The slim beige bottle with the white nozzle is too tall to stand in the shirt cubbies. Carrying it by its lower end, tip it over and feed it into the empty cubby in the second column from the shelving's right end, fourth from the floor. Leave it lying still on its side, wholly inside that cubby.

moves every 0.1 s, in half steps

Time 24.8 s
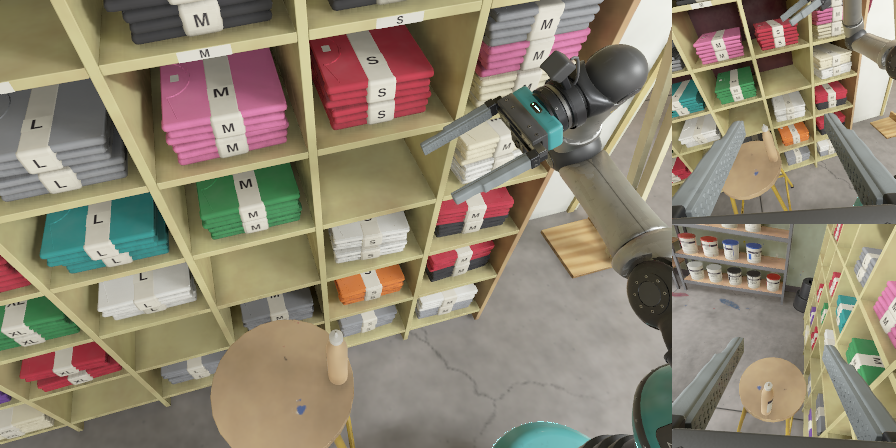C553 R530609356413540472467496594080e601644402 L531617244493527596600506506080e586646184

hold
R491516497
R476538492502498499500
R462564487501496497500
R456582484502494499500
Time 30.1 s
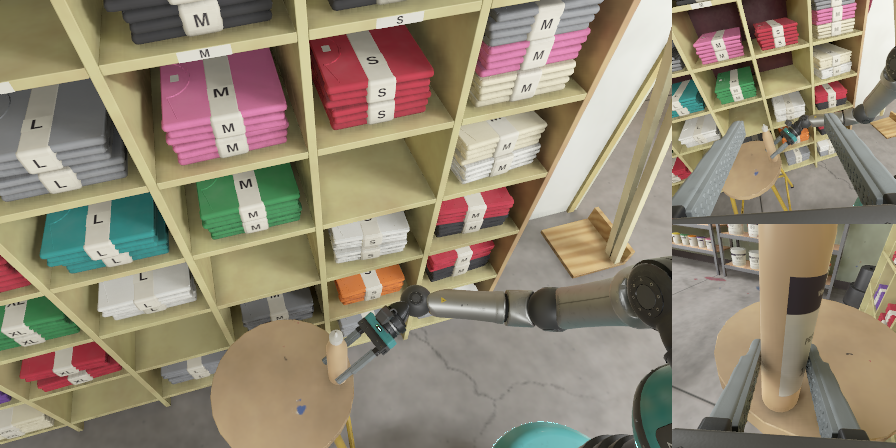C553 R492744338422531446443500582040e604711357 L531617244493527596600506506080e586646184

hold
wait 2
R496490498510500486500e496490519
R492482496520500472500e486478541
R489478498522500468500
R492482498520500469500
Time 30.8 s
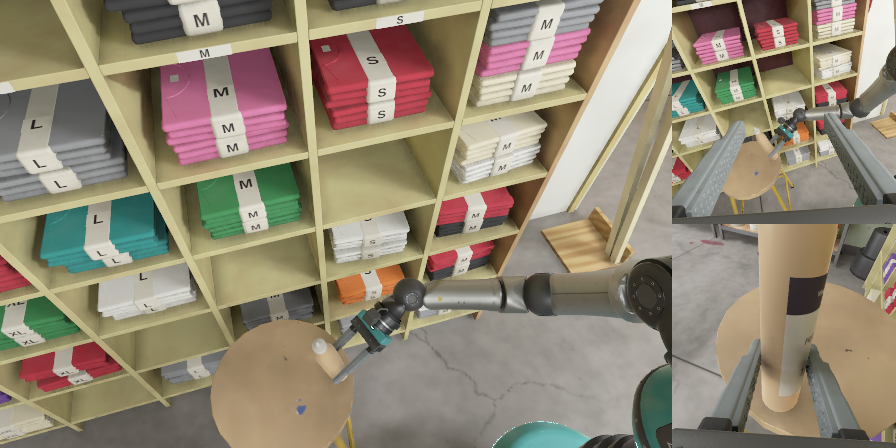C553 R491742337428549451443500582040e601707363 L531617244493527596600506506080e586646184

R494490502520500469500
R493496504522500468500
R492504503522500468500
R491508501522500468500
R492514498520500469500
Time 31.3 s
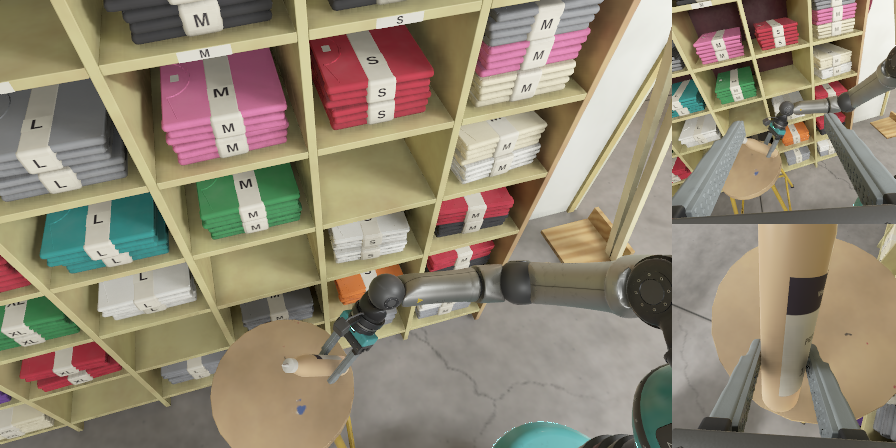C553 R488742337450579465443500582040e587700367 L531617244493527596600506506080e586646184

R492514498520502472500
R496508498512502482500
R499500498
hold
hold
hold
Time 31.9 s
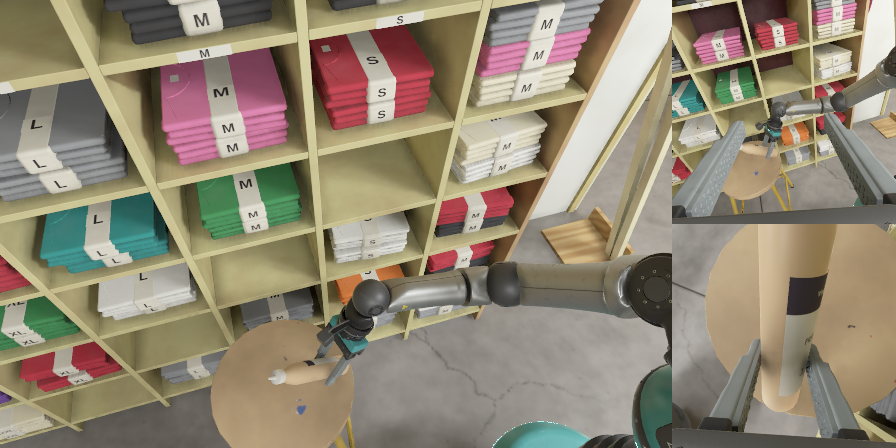C553 R487744337458586472444500583040e579697364 L531617244493527596600506506080e586646184

hold
R500498500500498500500
Re495488513
R500498500500500500500e495480525
Re494474531
Re495474528
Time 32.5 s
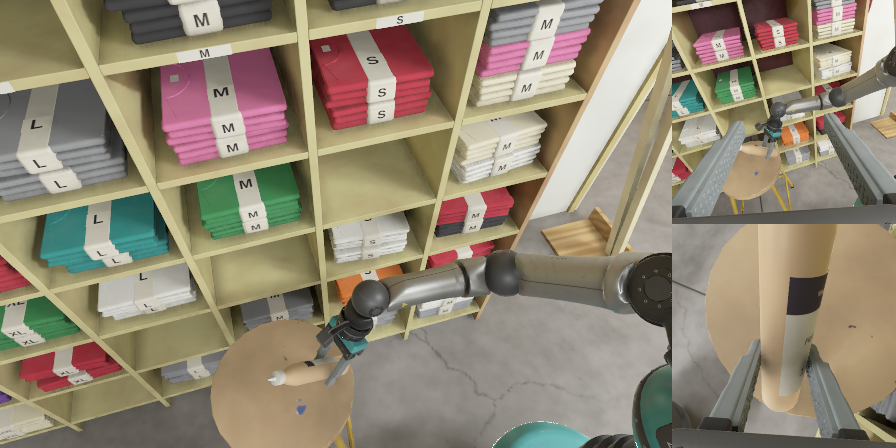C553 R487744337459587472443500582040e578693368 L531617244493527596600506506080e586646184

R498508497500500500500e490480517
R494524494501500497500e486492497
R483530490498500501500e482504481
R473528482496500508500e485510474
R471532479490500514500
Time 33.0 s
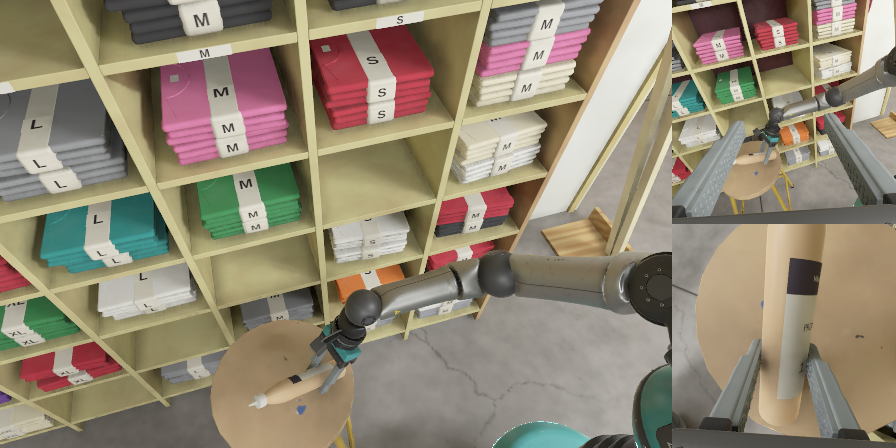C553 R483750334457586471443500582040e574691366 L531617244493527596600506506080e586646184

R472526480486500522500
R480518485480500528500
R486510490478500532500
R490506492477500535500
R491502494476502536500
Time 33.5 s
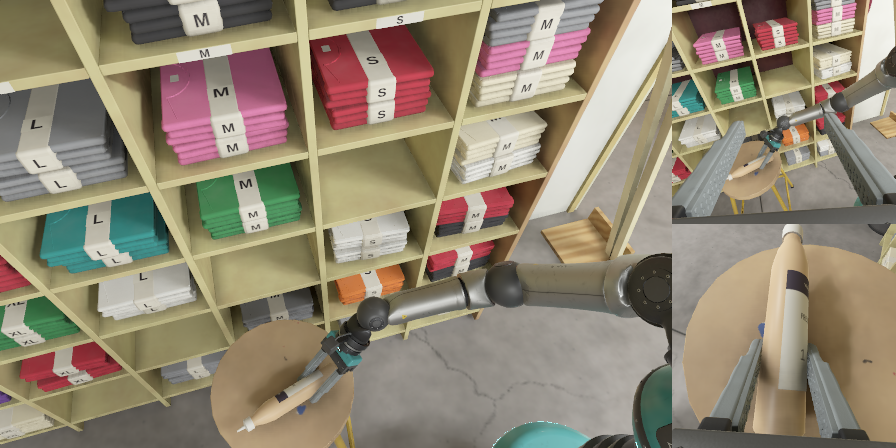C553 R478754331438565457443500582040e580697364 L531617244493527596600506506080e586646184

R491504494475500534500
R491504494476500533500
R489504495477500535500
R489504495477502535500
R497486507480506528500
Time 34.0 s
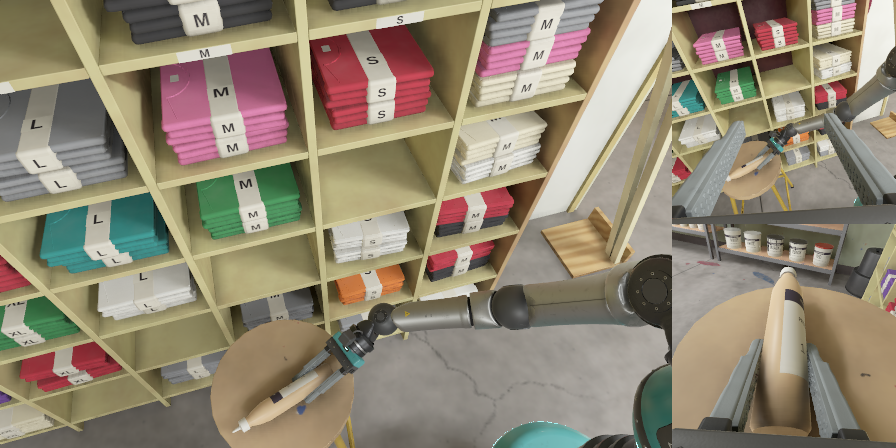C553 R475753331422536449445500583040e583704355 L531617244493527596600506506080e586646184

R511466524488510518500
R526450550490520514500
R540436570493528514500
R553444578493532514500
R557450577493534514500
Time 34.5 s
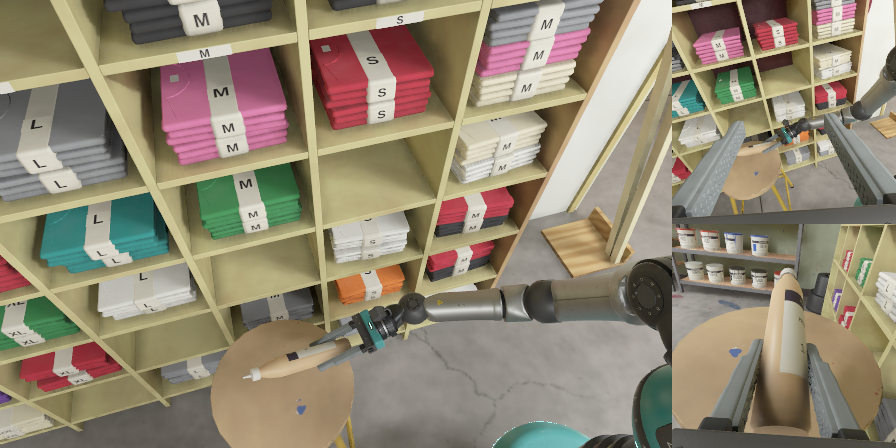C553 R485741347409522466466500594040e602709361 L531617244493527596600506506080e586646184

R564454573494536516500
R570454568496534515500
R576456567497536514500
R579456563499536513500
R585454558499536513500
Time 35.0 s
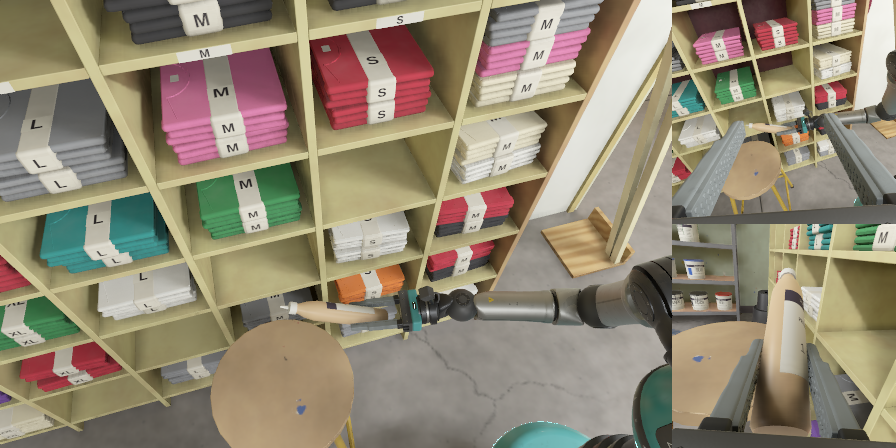C553 R505730365401511499499500600040e628710358 L531617244493527596600505506080e586646184

R587450554501536512500
R587448554501536512500
R586444553502536511500
R582440553503538508500
R573434555502538506500
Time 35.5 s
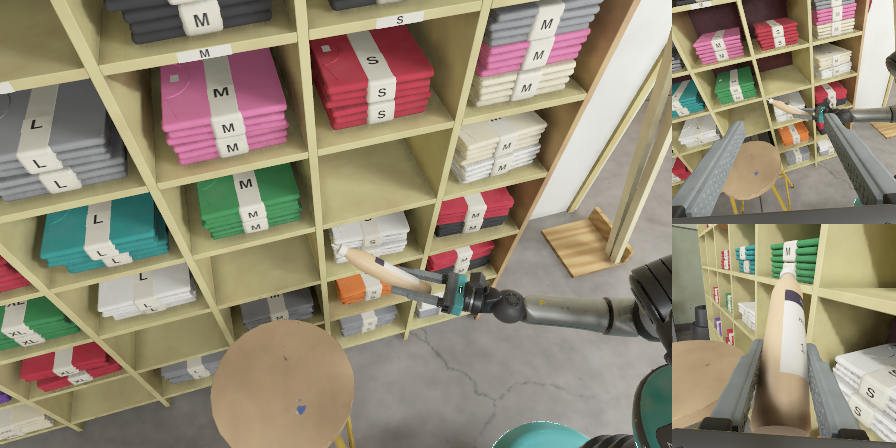C553 R529716381406503533533500594040e650706349 L531617244493527596600506506080e586646184

R552436552502532506500
R532444548502526503500
R516462530501516502500
hold
hold
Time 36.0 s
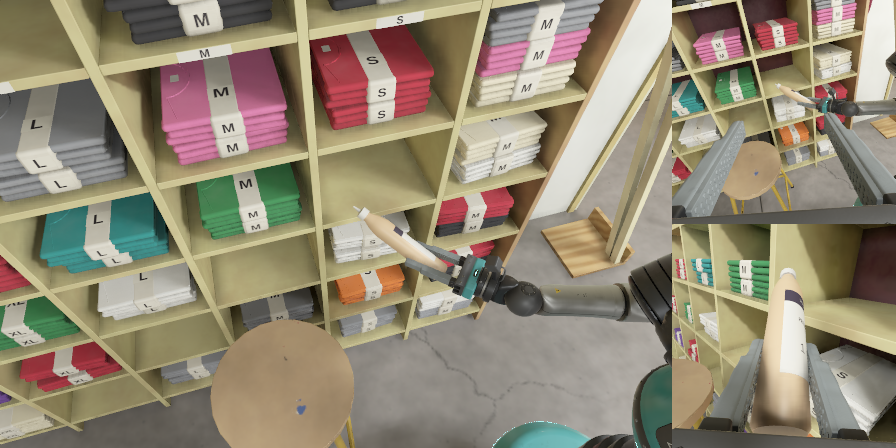C553 R536706389412501548548500588040e655701355 L531617244493527596600506506080e586646184

hold
hold
R500498500
R495494511500504500500
R487484538499514498500
R478474563497522495500
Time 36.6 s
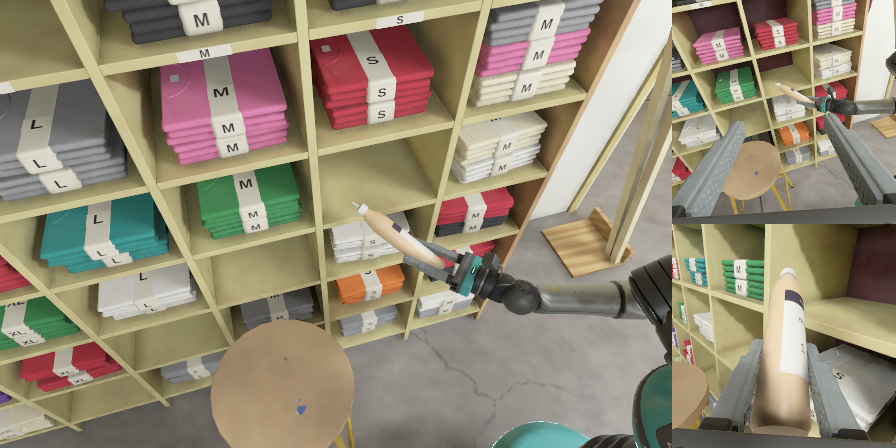C553 R534705392415502552552500585040e653701358 L531617244493527596600506506080e586646184

R472468584493526490500
R469464593490528485500
R467460594489530483500
R466460593487530485500
R466466593486528486500e408480550
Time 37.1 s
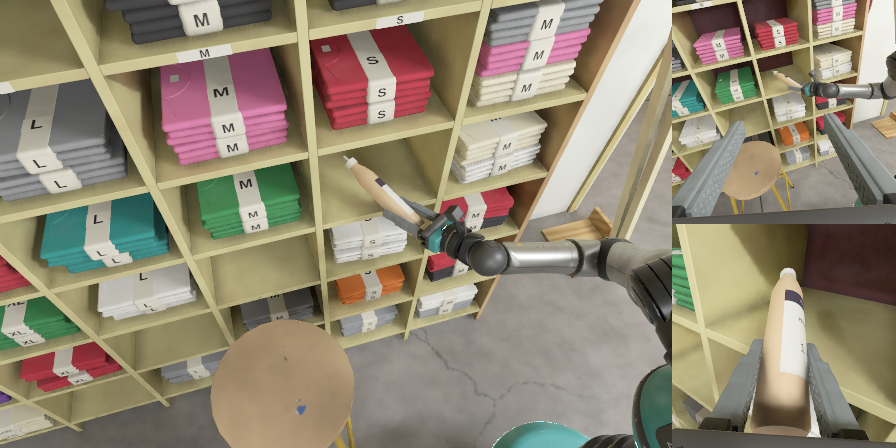C553 R526696417433519572573500568040e633696379 L531617244493527596600506506080e586646184

R469476593484528487500
R471492597481528486500
R472506598482524488500
R471518597484520491500
R473524586488516493500
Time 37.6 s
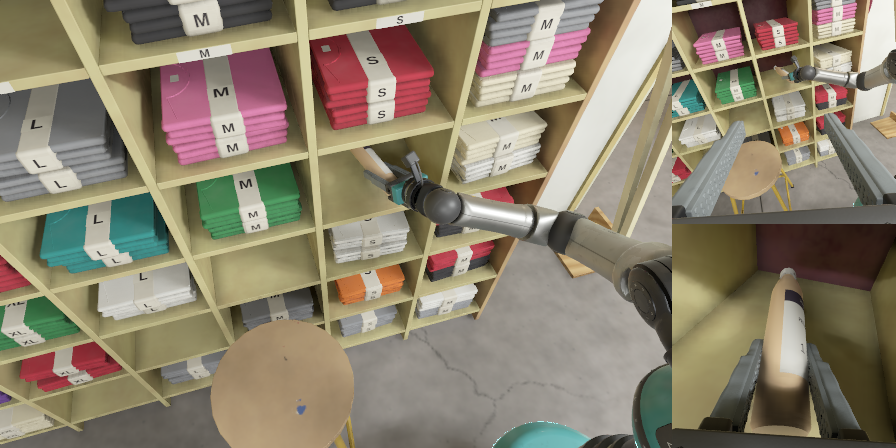C553 R518695442455540580587500549040e610687389 L531617244493527596600506506080e586646184

R478520563493508497500
R484512540497502499500
R492506517
R498502504503500501500
hold
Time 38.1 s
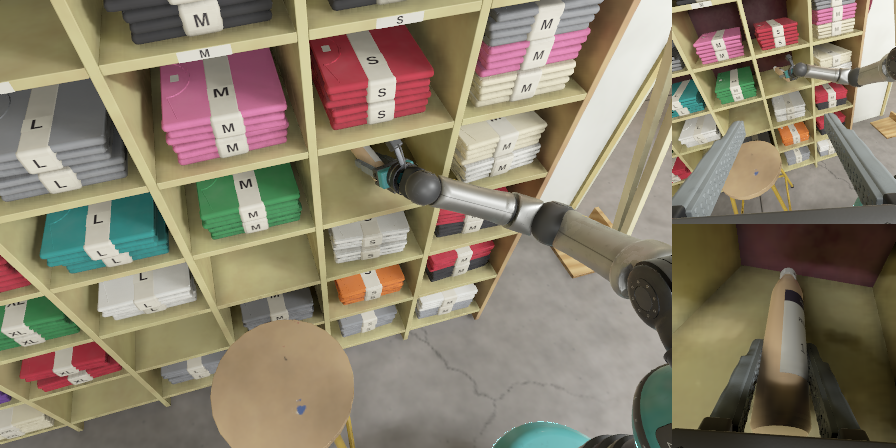C553 R515698452459544580589500546040e604684390 L531617244493527596600506506080e586646184

hold
R499498498
hold
R499502498
R500506500
R500510500
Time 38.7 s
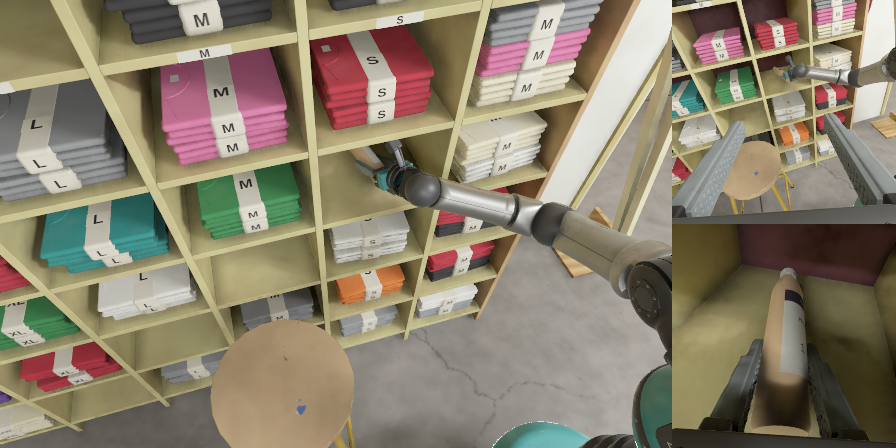C553 R514699452459543580589500546040e604684390 L531617244493527596600506506080e586646184

R500510500
R500510500
R500510500
R502510499
R502510499e498510494
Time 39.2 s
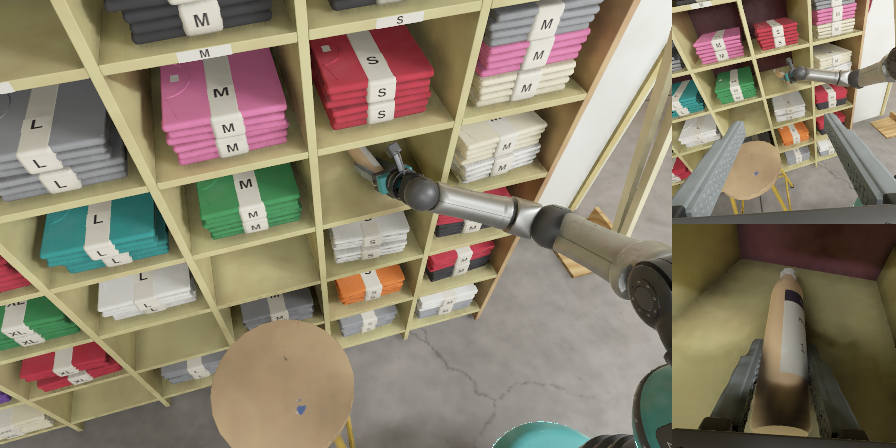C553 R514702452459543580589500546040e604685389 L531617244493527596600506506080e586646184

R502512499e497510492
R500498500e501498502
hold
hold
hold
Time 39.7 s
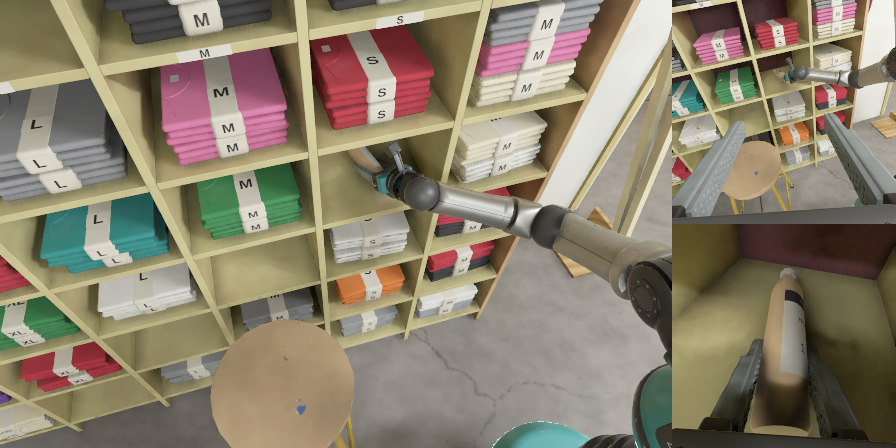C553 R514702452459544580589500546040e604685389 L531617244493527596600506506080e586646184

hold
hold
R500500500500500500540
hold
R502500499
hold
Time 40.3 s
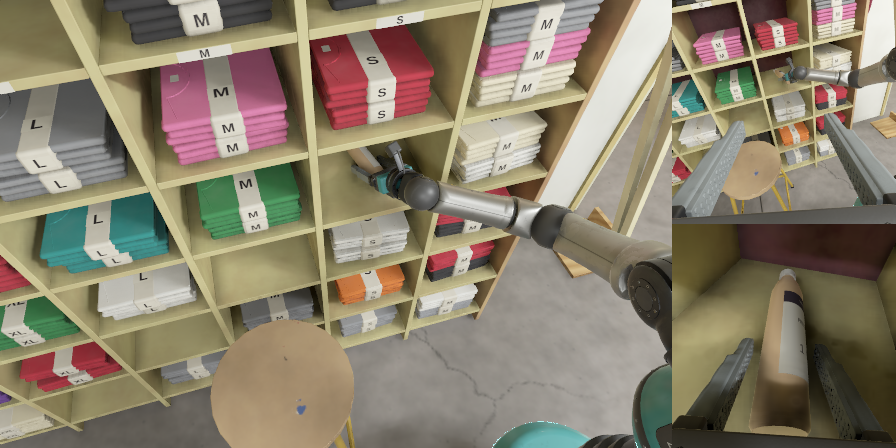C553 R514702452459544580589500546061e604685389 L531617244493527596600506506080e586646184

hold
hold
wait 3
R500498500
R501498494
R510496479
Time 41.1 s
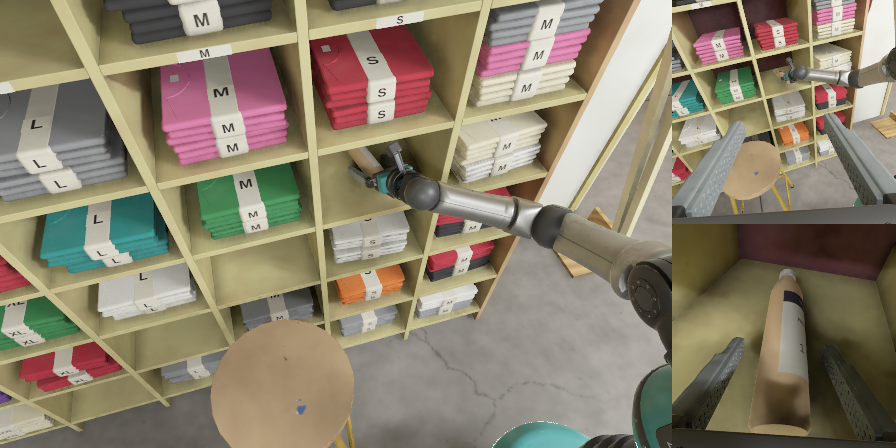C553 R515702452459544580589500546080e605685389 L531617244493527596600506506080e586646184

R521496459
R530494441
R537494429
R541494424
R543494420
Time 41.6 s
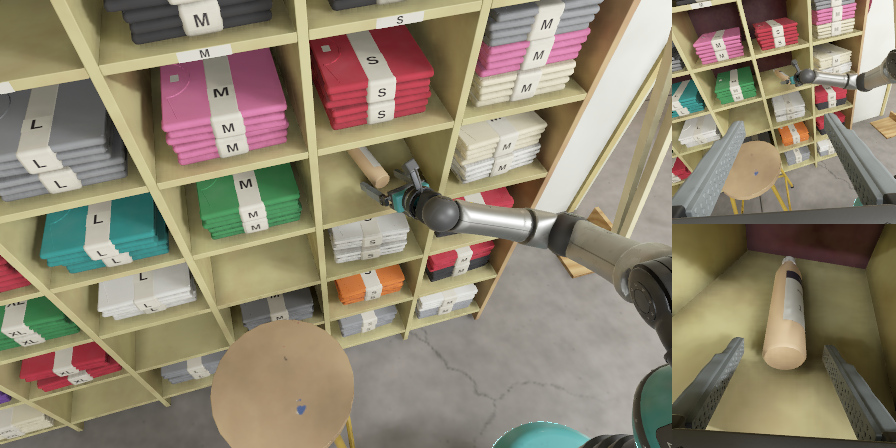C553 R523700436459543580589500546080e613690387 L531617244493527596600506506080e586646184

R543494418e530526480
R542496416e526526478
R542498419
R538498428
R531498443
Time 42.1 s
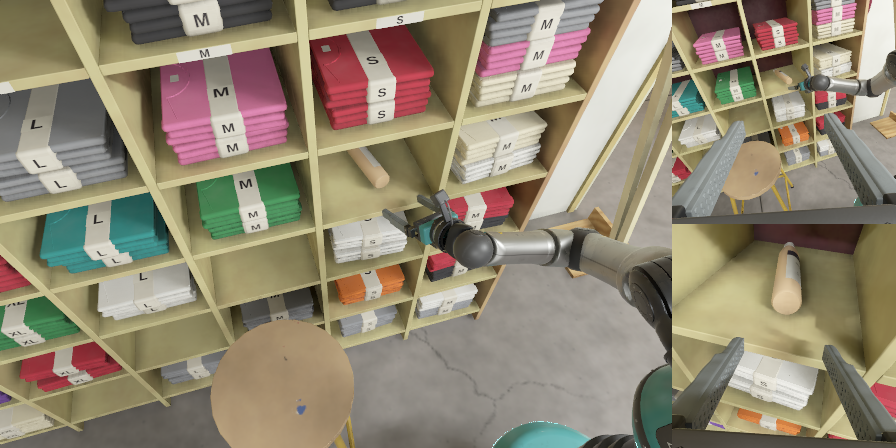C553 R533699416459543580589500546080e620695382 L531617244493527596600506506080e586646184

R521498459
R510500479
R503500493
hold
hold
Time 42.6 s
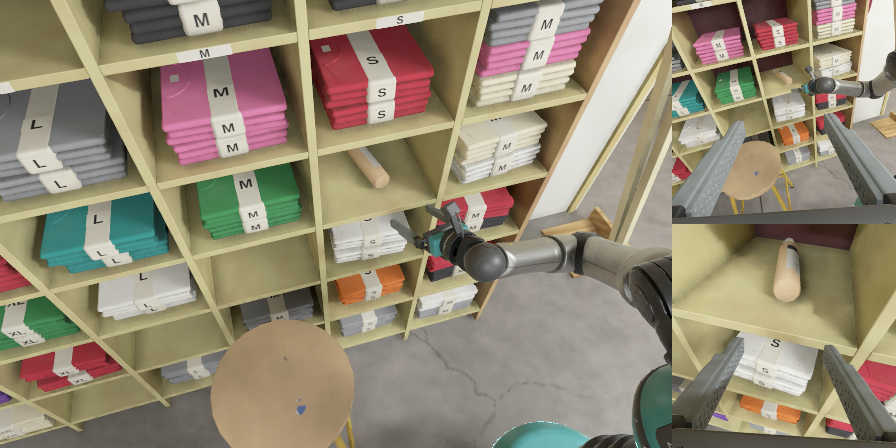C553 R537699409459543580589500546080e621696381 L531617244493527596600506506080e586646184

hold
hold
hold
hold
hold
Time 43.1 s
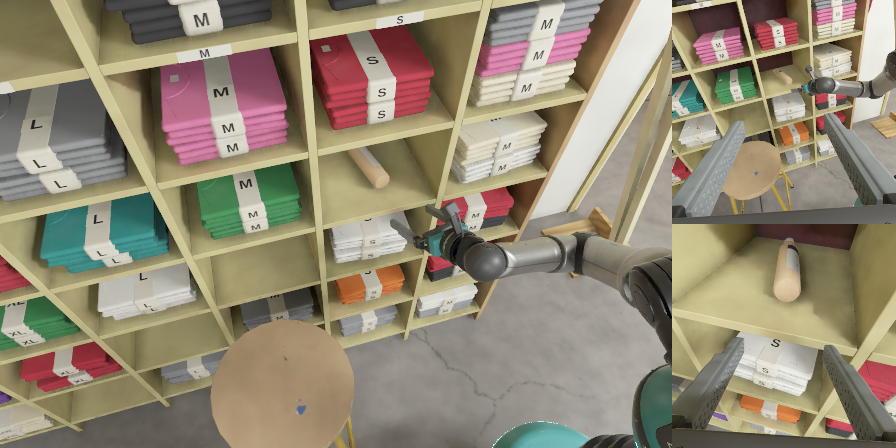C553 R537699409459543580589500546080e621696381 L531617244493527596600506506080e586646184

done
